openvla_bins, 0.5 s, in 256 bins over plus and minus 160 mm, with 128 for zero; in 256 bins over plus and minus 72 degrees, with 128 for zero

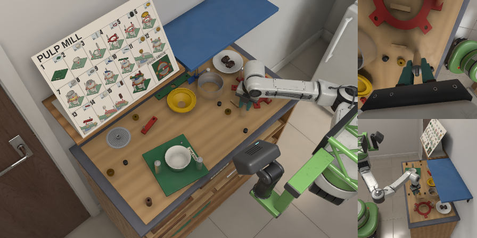R 284 -58 1533, 0 53 85, 89 39 -24, 23. Base. Camera 1359, 0 -53 -85

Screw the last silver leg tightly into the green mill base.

44 155 86 128 102 87 0 128 128 128
